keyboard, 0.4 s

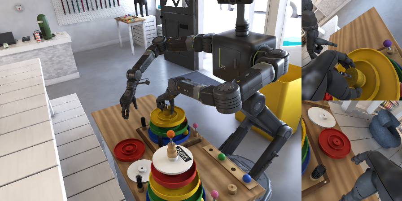R -190 713 1184, 0 100 0, -48 0 -88, 96, tips 15 -11 123, 24 105 125, 6 105 126, -10 40 66, -21 39 60. L 23 675 1106, 0 100 0, 66 0 -75, 48, tips 15 -15 124, 24 -78 125, 6 -78 125, -10 -41 65, -22 -39 59. Base. Camera 845, -5 48 88, 99 10 0

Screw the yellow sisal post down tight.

L> r1 w1 q39
